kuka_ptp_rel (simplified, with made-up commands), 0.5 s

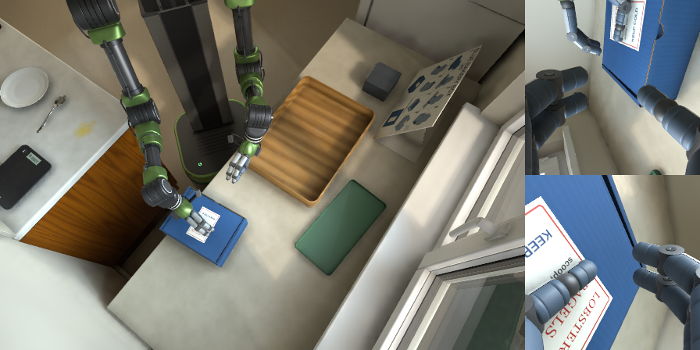R joints -2 24 83 18 -96 -22, 716 -99 914, 68 51 -53, 56 11 82, 28, tips 0 -21 144, 12 24 146, -12 24 146. L joints -8 7 116 16 -102 -33, 586 41 986, 63 -66 -41, -28 30 -91, 39, tips 0 29 146, 12 -28 146, -12 -27 147. Torso joints 613. Base. Camera 1046 45 2120, -36 8 -93, 28 96 -3

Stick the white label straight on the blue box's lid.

R: PTP_REL {A1 -1.91, A2 -1.93, A3 6.90, A4 -0.25, A5 -4.00, A6 3.25}
R: GRIP(38.4)
R: SET_thumb({thumb_x 0.0, thumb_y -0.7, thumb_z 0.1})
L: PTP_REL {A1 0.07, A2 -0.33, A3 0.55, A4 0.04, A5 -0.09, A6 -0.03}
L: GRIP(39.3)
